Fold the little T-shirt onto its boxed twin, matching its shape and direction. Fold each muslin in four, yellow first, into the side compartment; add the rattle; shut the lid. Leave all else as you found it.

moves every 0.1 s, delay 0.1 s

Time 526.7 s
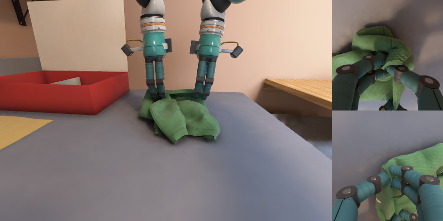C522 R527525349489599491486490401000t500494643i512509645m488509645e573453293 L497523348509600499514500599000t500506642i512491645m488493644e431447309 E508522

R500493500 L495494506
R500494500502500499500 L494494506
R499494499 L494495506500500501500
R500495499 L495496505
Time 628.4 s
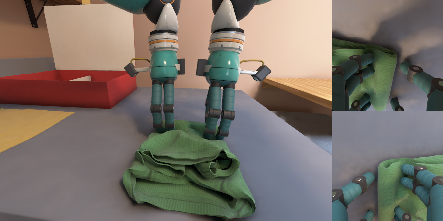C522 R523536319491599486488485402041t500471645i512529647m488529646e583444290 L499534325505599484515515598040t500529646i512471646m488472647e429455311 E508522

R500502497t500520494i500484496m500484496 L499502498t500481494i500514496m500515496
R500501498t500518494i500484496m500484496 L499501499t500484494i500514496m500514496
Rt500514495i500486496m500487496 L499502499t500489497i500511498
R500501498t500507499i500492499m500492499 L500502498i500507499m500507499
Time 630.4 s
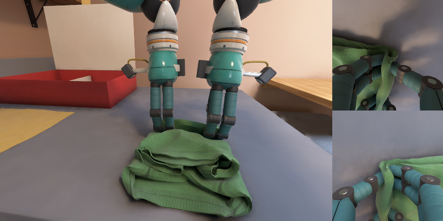C522 R523536315491599486488485402003t500489643i512509645m488510644e584443289 L499534321505599484516515598004t500510642i512488645m488488645e427454311 E508522

R500502498
hold
R500503499
L499503499
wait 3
R500499499 L499499499
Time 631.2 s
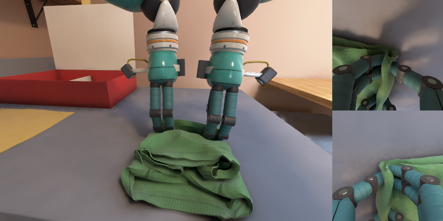C522 R522536314491599486488485402003t500489643i512509645m488510644e584443289 L499534320505599484515515598004t500510642i512488645m488488645e427454311 E508522

R500496499 L499496498
R500492500501500499500 L499492498
R500489500t500518491 L500489498501500500500i500514494
R500486501 L500486499
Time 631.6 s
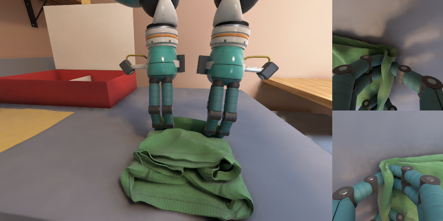C522 R522533314492599486488486402003t500489643i512509645m488510645e584441288 L498531319505599485516515598004t500509642i512488645m488488645e427452311 E508522

R501485501501500500500 L500484499501499500500
R501483502m500486494 L500482499
R500481501501501500500 L500481499501500500500
R500479502501501500500 L499480499501500500500
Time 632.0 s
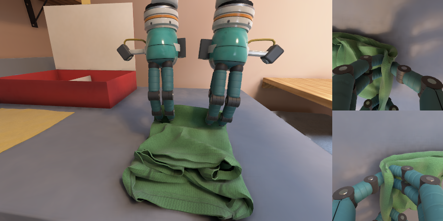C522 R523525315492599488487487402003t500489643i512509645m488510645e585437286 L498524319505599486515513598004t500510642i512488645m488488645e425448310 E508522

R501478502502500500500 L500479499502500500500
R501476502503500499500 L500476500503500500500
R500476501503500499500 L500475501503500500500
R500475502503500500500 L500475502503499499500
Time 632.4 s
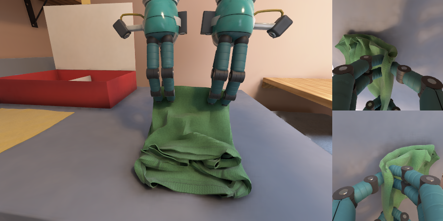C522 R523515316492599492487491401003t500489643i512509645m488509645e587432284 L498514319505599490515509598004t500510643i512488645m488488645e424443308 E508522

R501474502503500500500 L500475503503499499500
R500473502504500499500 L501474503503500500500
R500473502504501499500 L501473503504500500500
R500473503504501499500e499484491 L501473504504500499500
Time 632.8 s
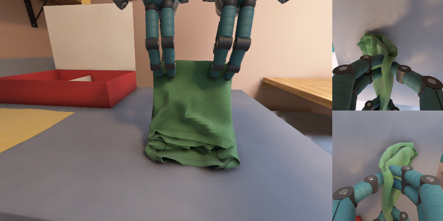C522 R523504317493600497486497401003t500489644i512509645m488509645e588426280 L498502320506600495514504599004t500510643i512488645m488488645e423437306 E508522

R501475504503500499500e499485491 L501474505504500499500e499485494
R501475505504500499500 L500475505504500500500
R501475506505500500500 L501476506505499500500
R501477507506500499500 L501478508506499499500
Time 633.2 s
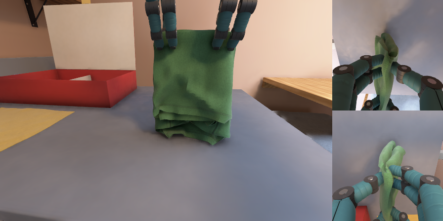C522 R523492319494600504486503401003t500489644i512509645m488509645e588419276 L499491323507600502514497599004t500510643i512488645m488488645e423430304 E508522

R501479509505501499500 L501478510506500499500
R501479510505501499500 L501479510505500499500
R501480511505500499500i500487494 L502480511505500500500
R502482511505500499500 L502482511505499500500
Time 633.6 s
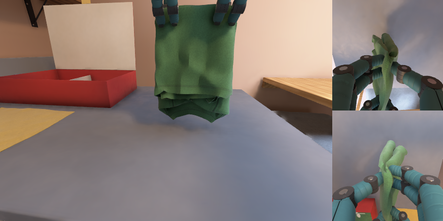C522 R524483323495599511485511402003t500489644i512509644m488509645e587416274 L499482327508599510513489599004t500510643i512488645m488489645e423427302 E508522

R501484511505500500500 L502484511504500499500
R501485511504500500500 L501485511504500499500
R502487510503500499500t500519490 L501487510504500500500
R502489509503501499500 L502489509503500500500
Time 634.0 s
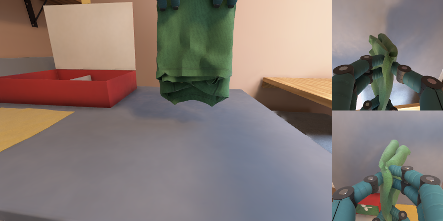C522 R524476328496598517485516402003t500489644i512509644m488509645e586414273 L500475332509598516513483598004t500510643i512489645m488489645e424424301 E508522

R501490508503501500500 L502490508503500500500
R501491507503500500500 L501491507503499499500
R501493505 L501493505
R500496503 L500497503501500500500
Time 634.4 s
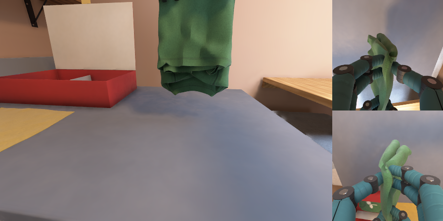C522 R525472331496598521485520403003t500489644i512509644m488509645e586413273 L500471335510598519512480597004t500510643i512489645m488489645e425423301 E508522

L500499501t500483491
hold
L500500500
hold
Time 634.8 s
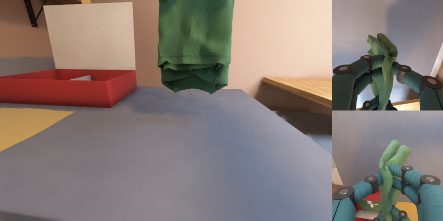C522 R525472332496598521485520403003t500489644i512509644m488509645e585413273 L500471335509598519512479597004t500510643i512489645m488489645e425423301 E508522

hold
hold
hold
hold
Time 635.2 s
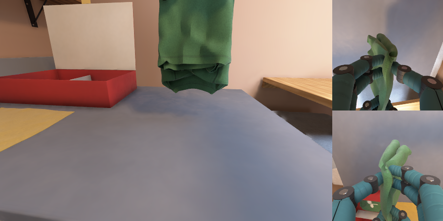C522 R525472332496598521485520403003t500489644i512509644m488509645e585413273 L500471335509598519512480597004t500510643i512489645m488489645e425423301 E508522

hold
R500498501503500500500 L500498502502500499500
R501496503506501499500 L501496503505500499500
R501495504508501499500 L501494504508499499500
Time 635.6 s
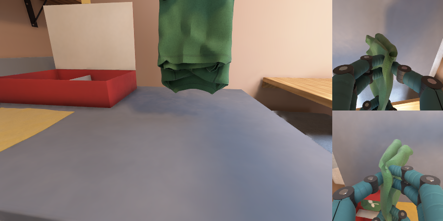C522 R525472332497597525485524404003t500489644i512509644m488509645e586413272 L501470336510597523512476596004t500510643i512489645m488489645e424423300 E508522

R501494505509501499500 L501493505509499499500
R501492506510501498500e500491492 L501493506510499498500m500514494e495492494
R501492507511501498500 L501492506511499498500
R501492506511500498500e504497495 L500492506511500498500
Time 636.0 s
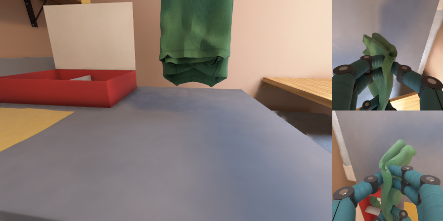C522 R525468335499592539484538409003t500489644i512509644m488509645e586409269 L501467339512592537510462592004t500510643i512489644m488489645e423420298 E508522

R502494506510500499500e507503499 L500493506510500498500
R501495505508501499500e505502499 L501495505508499499500
R501496504506501499500 L501496504506499499500
R500497502504500500500 L500498502
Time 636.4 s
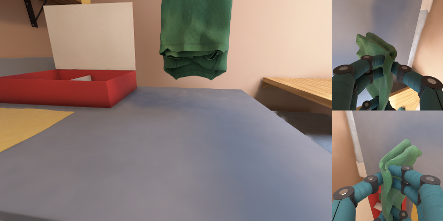C522 R526466338501586550484550415002t500489644i512509644m488509645e588410269 L502465341513587548508450586004t500511643i512489644m488489645e421419297 E508522

hold
L500499500
hold
hold
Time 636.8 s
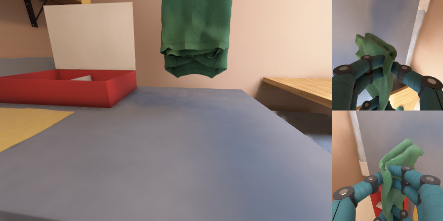C522 R526466338501586551484550415002t500489644i512509644m488509645e588410269 L501464341513586548508450586004t500511643i512489644m488489645e421419297 E508522

Lt500482491
hold
hold
Li500513495m500514494
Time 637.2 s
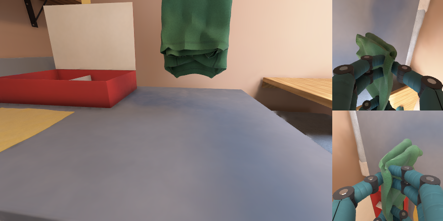C522 R526466338501586551484550415002t500489644i512509644m488509645e588410269 L501464341513587548508450586004t500511644i512489644m488489645e421419297 E508522

hold
hold
hold
R500500503 L500500503501500500500
R501500506501500499500 L501500507
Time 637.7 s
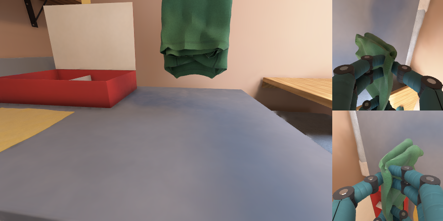C522 R526466338501586551484550415002t500489644i512509644m488509645e588410269 L501464341513586548508450586004t500511644i512489644m488489645e421419297 E508522

R502500511 L501501511501500500500
R502500515502501500500 L502501515502500500500
R503500519502501500500 L502501519503500500500
R504500522503500500500 L503501522503500500500
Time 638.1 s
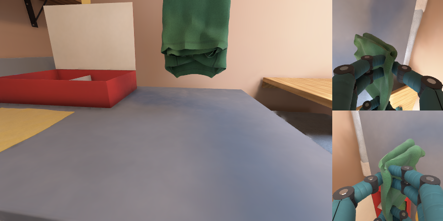C522 R527466343502585552484552416002t500489644i512509644m488509645e587412271 L502464347513585551508448585004t500511644i512489644m488489645e423420298 E508522

R504501526503500500500 L504500525503500500500
R504501528503500500500i500487495 L504500528503500499500i500513495
R504501530503500499500 L504501531504499499500
R504500532504500499500 L504501532504499500500
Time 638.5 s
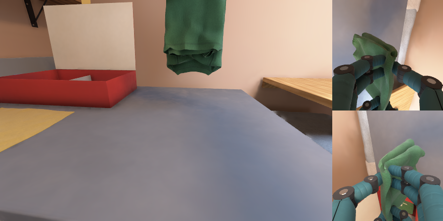C522 R529466355502583555484555418002t500489644i512509644m488509645e584415275 L504465358514583554508445583004t500511644i512490644m488490645e427423301 E508522

R505500533504501500500 L504500532504500500500t500481490
R505500532504501500500e488507510 L504500532504500499500
R504501531504500499500e488507509 L504500531504500499500
R503500529504500499500 L504500529504500500500
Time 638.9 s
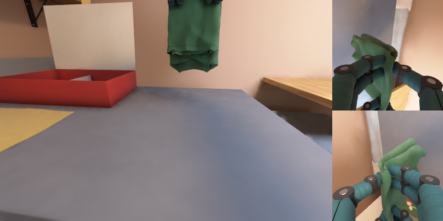C522 R531466370503580560485560421002t500489644i512508644m488509645e579419280 L506465374514580558507440580004t500511644i512490644m488490645e433426304 E508522

R504500526503500500500 L504501526504500500500
R504501523503500500500 L504501523504500500500
R503500520503500500500 L503500520
R502500517 L502500517502500499500
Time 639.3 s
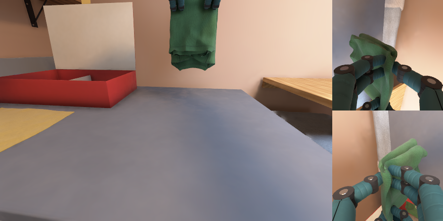C522 R532466381504578563485563424002t500489644i512508644m488509645e574423284 L508465384514577562507437577004t500511644i512490644m488490645e439430305 E508522

R502500512502501500500 L501500512502500499500
R501500508 L500500508
R501500504 L501499503
L501499501
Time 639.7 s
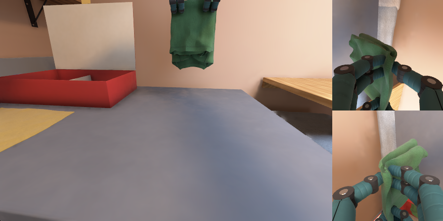C522 R533466385504577564484564425002t500489644i512508644m488509645e572425285 L508465388514576563507436576004t500511644i512490644m488490645e441431306 E508522

hold
hold
hold
hold
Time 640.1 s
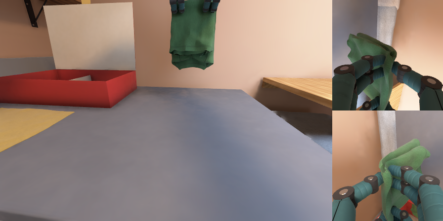C522 R533466385504576564484564425002t500489644i512508644m488509645e572425286 L508465388514576563507436576004t500511644i512490644m488490645e442431306 E508522

hold
hold
hold
hold
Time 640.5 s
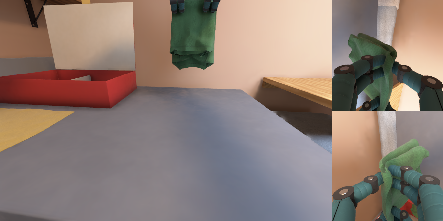C522 R533466385504576564484564425002t500489644i512508644m488509645e572425285 L508465388514576563507436576004t500511644i512490644m488490645e442431306 E508522

hold
hold
hold
hold
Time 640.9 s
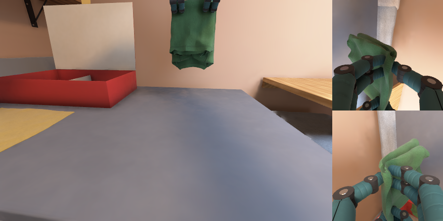C522 R533466385504576564484564425002t500489644i512508644m488509645e572425285 L508465388514576563507436576004t500511644i512490644m488490645e442431306 E508522

hold
hold
B500503500
B501506500
B501510500
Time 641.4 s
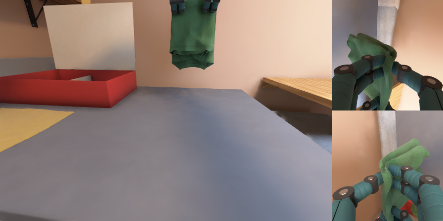C522 R533466385504576564484564425002t500489644i512508644m488509645e571425286 L508465388514576563507436576004t500511644i512490644m488490645e440431306 E508522

B501514500
B501518501
B501521501
B502524500
